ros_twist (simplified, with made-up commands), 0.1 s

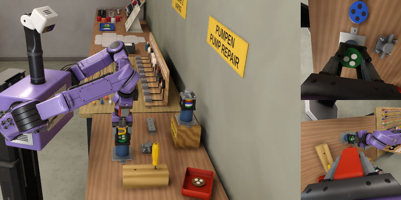R 469 -86 345, -20 52 -83, -28 78 56, 46. L 406 87 99, 0 0 -100, 94 33 0, 58. Base. Camera 809 -1220 938, -19 89 -43, 97 22 4

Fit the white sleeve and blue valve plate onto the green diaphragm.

right_twist: {linear: {x: 0.000, y: 0.000, z: 0.000}, angular: {x: 0.00, y: 0.00, z: 0.00}}
right_gripper: {position: 0.036}
left_twist: {linear: {x: 0.000, y: 0.000, z: 0.000}, angular: {x: 0.00, y: 0.00, z: 0.00}}
left_gripper: {position: 0.081}
cmd_vel: {linear: {x: 0.000, y: 0.000}, angular: {z: 0.00}}
